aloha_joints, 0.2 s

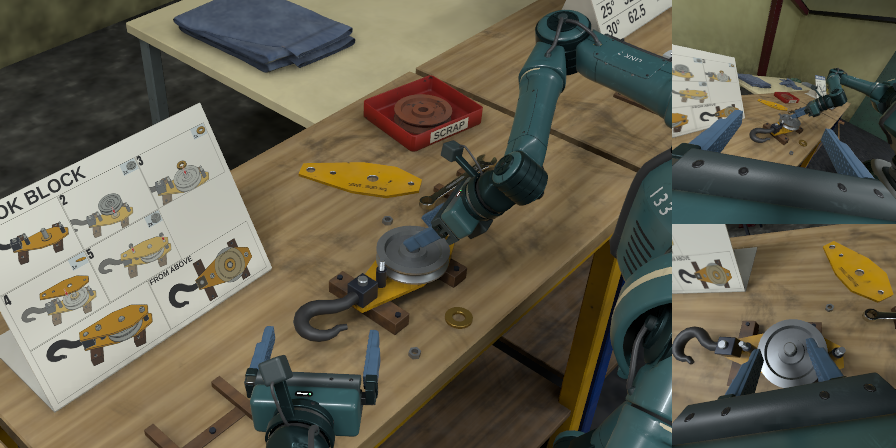R joints 91 31 -106 127 -141 88 107, 452 -93 107, 68 -6 -73, -8 -100 0, 60. L joints 14 47 18 95 -53 86 -55, 438 319 261, 28 -96 -7, -95 -29 7, 110. Torso joints 415. Base. Camera 140 946 996, 31 -71 -63, -91 -40 0
[0.250, 0.824, 0.311, 1.658, -0.919, 1.503, -0.954, 1.00, 1.591, 0.546, -1.853, 2.218, -2.455, 1.536, 1.862, 0.55, 0.415, 0.000, 0.000, 0.000]

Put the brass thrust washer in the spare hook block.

[0.256, 0.828, 0.310, 1.660, -0.917, 1.502, -0.946, 1.00, 1.583, 0.462, -1.848, 2.260, -2.406, 1.613, 1.949, 0.55, 0.411, 0.000, 0.000, 0.000]
